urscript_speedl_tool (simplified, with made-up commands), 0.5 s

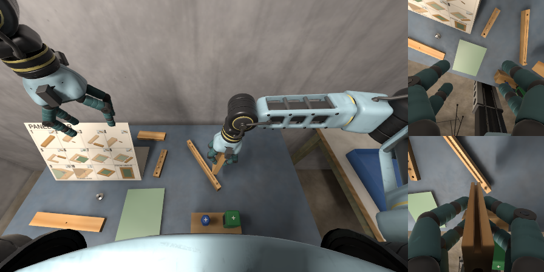R 57 466 231, -14 99 -2, 98 14 -11, 13, tips 19 -14 130, 19 15 131, -19 15 131, -19 -14 131. L -272 271 232, 0 100 0, 94 0 35, 68, tips 19 42 131, 19 -42 131, -19 -43 131, -19 42 131. Base. Head 0 55. Camera 721, 0 82 57, 100 0 0

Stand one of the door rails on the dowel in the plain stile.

right: speedl(in_tool([-0.034, 0.006, 0.115, -0.19, -0.03, -0.90]), a=5)
right: rq_move(255)
right: set_thumb([0.000, 0.000, 0.000])
right: set_index([0.000, 0.000, 0.000])
right: set_middle([0.000, 0.000, 0.000])
right: set_ring([0.000, 0.000, 0.000])
left: speedl(in_tool([0.000, -0.001, 0.000, 0.00, 0.00, 0.00]), a=5)
left: rq_move(100)
left: set_thumb([0.000, 0.000, 0.000])
left: set_index([0.000, 0.000, 0.000])
left: set_middle([0.000, 0.000, 0.000])
left: set_ring([0.000, 0.000, 0.000])
set_base([0.000, 0.000, 0.000])
set_head([0.00, 0.00])
